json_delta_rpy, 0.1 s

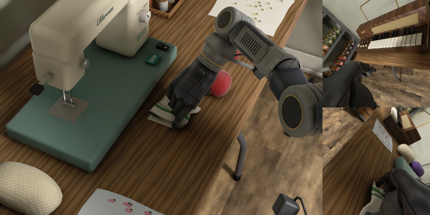R 244 -668 776, 15 -19 -97, 82 58 1, 40, tips 15 9 124, 15 84 125, 6 44 74, -10 40 66, -21 39 59. L 420 -82 984, 0 0 -100, -100 0 0, 96, tips 15 12 123, 21 -106 124, 4 -106 125, -13 -107 122, -28 -104 102. Camera 606 113 1680, -25 -65 -72, -94 33 3

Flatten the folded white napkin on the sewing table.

{"left": {"position": {"x": 0.2, "y": -0.4, "z": -0.1}}}
